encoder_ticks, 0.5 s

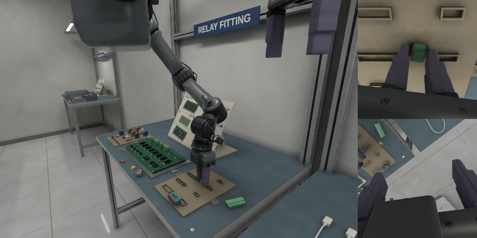R joints -9 131 7 137 -56 24 150, 329 -360 462, 0 0 -100, 0 -100 0, 94. L joints 34 4 -89 75 -66 -51 -14, 251 -53 21, 0 0 -100, 30 -95 0, 25. Torso joints 621. Base. Camera 94 -671 443, 11 95 -28, 99 -13 -4
1951,3539,2123,3603,1414,2317,3751,94,2438,2089,1035,2897,1301,1463,1889,25,621,0,0,2048

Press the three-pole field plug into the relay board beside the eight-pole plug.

1950,3540,2123,3602,1414,2317,3751,94,2442,2094,1043,2913,1279,1459,1900,0,621,0,0,2048
